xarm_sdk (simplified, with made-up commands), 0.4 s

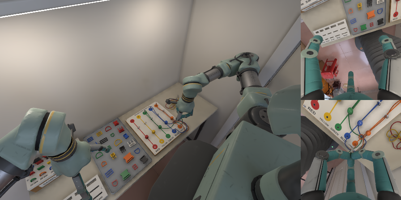R 312 -318 906, 4 4 -100, 4 -100 -3, 1, tips 0 -11 132, 9 5 133, -4 2 133. L 405 171 1071, 0 0 -100, 0 -100 0, 142, tips 0 82 147, 71 -41 147, -71 -41 147. Base. Camera 159 149 1537, 43 -54 -73, -78 -62 -1
right.set_servo_cartesian([311.8, -317.8, 906.4, -178.1, -2.6, 2.3])
right.set_gripper_position(4)
right.move_thumb(0.0, -10.8, 132.4)
right.move_index(8.7, 4.8, 132.7)
right.move_middle(-3.7, 2.3, 132.7)
left.set_servo_cartesian([404.9, 170.5, 1070.7, -179.9, 0.1, 0.0])
left.set_gripper_position(850)
left.move_thumb(0.0, 82.0, 146.6)
left.move_index(71.1, -41.1, 146.5)
left.move_middle(-71.1, -41.0, 146.5)
base.move(0.0, 0.0, 0.0)

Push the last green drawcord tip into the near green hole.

right.set_servo_cartesian([319.2, -248.3, 855.4, -177.9, -3.4, 12.6])
right.set_gripper_position(0)
right.move_thumb(0.0, -7.7, 130.5)
right.move_index(4.1, 2.3, 129.8)
right.move_middle(0.7, -0.3, 129.1)
left.set_servo_cartesian([405.0, 171.1, 1070.4, -179.9, 0.2, 0.0])
